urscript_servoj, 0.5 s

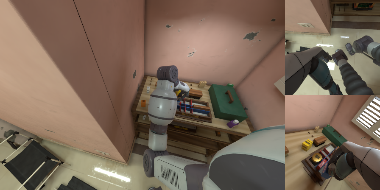R joints 37 -12 20 123 -63 -115 51, 509 -414 939, 1 1 -100, -29 -96 -1, 14, tips 22 41 153, 34 75 155, 9 76 154. L joints -24 15 -15 133 7 -101 24, 74 143 673, -78 -5 -63, -63 -3 78, 119, tips 21 14 152, 30 -130 154, 6 -130 154. Torso joints 509. Base. Camera 169 -28 1477, 62 -24 -75, -36 -93 0
servoj([0.6432, -0.2116, 0.3491, 2.1446, -1.0976, -2.0129, 0.8880]) # right
rq_move(225) # right
set_thumb([0.022, 0.041, 0.153]) # right
set_index([0.034, 0.075, 0.155]) # right
set_middle([0.009, 0.076, 0.154]) # right
servoj([-0.4103, 0.2638, -0.2543, 2.3190, 0.1224, -1.7612, 0.4236]) # left
rq_move(0) # left
set_thumb([0.021, 0.014, 0.152]) # left
set_index([0.030, -0.130, 0.154]) # left
set_middle([0.006, -0.130, 0.154]) # left
set_torso([0.509])
set_base([0.000, 0.000, 0.0000])

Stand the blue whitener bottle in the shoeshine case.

servoj([0.7479, -0.2885, 0.4994, 2.0477, -1.2868, -2.0106, 1.0646]) # right
rq_move(255) # right
set_thumb([0.024, 0.056, 0.149]) # right
set_index([0.033, 0.068, 0.152]) # right
set_middle([0.009, 0.070, 0.152]) # right
servoj([-0.4103, 0.2639, -0.2536, 2.3203, 0.1232, -1.7612, 0.4235]) # left
set_base([0.000, 0.000, 0.0001])
